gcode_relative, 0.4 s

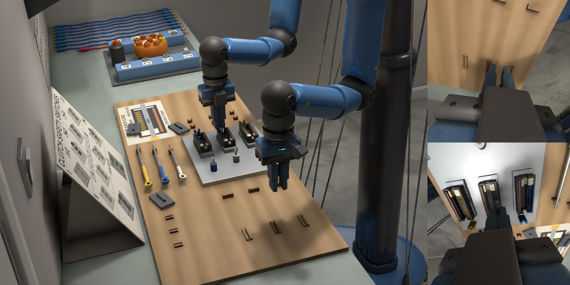R 417 11 92, 1 -1 -100, 100 3 1, 7. L 373 377 103, 3 1 -100, -100 -3 -3, 14. Base. Camera 754 1454 890, -19 -84 -50, -96 26 -8

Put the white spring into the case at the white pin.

T1 G91 G1 X-3.8 Y9.5 Z-10.3 A0.0 B0.2 C-1.6 S6.7
T2 G91 G1 X5.1 Y55.6 Z-6.5 A-0.9 B1.4 C0.0 S13.8
